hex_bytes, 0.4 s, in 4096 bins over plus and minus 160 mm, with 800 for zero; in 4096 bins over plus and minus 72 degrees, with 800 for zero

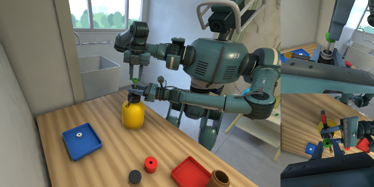R -4 251 587, -1 100 -1, 97 1 -24, 31. L -15 310 588, -97 0 25, 25 0 97, 39. Base. Camera 534, 4 50 87, 100 -7 0

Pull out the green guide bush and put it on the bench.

7DF8026617FC804808FFF7EF7FE800800800800BBA800800800
